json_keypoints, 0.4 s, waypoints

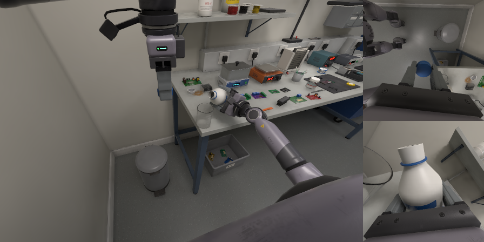R 632 -369 954, 97 23 -9, 19 -47 86, 76. L 443 -85 1140, 0 0 -100, 99 -16 0, 36. Camera 138 -27 1320, 70 -23 -68, -31 -95 0
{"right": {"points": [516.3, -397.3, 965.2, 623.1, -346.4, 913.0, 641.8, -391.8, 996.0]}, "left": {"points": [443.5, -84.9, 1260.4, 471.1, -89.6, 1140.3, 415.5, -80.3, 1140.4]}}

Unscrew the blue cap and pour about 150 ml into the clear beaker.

{"right": {"points": [516.1, -398.6, 967.3, 629.0, -362.1, 920.3, 637.3, -382.9, 1004.0]}, "left": {"points": [443.1, -84.4, 1260.6, 465.9, -88.4, 1140.6, 420.0, -80.7, 1140.7]}}
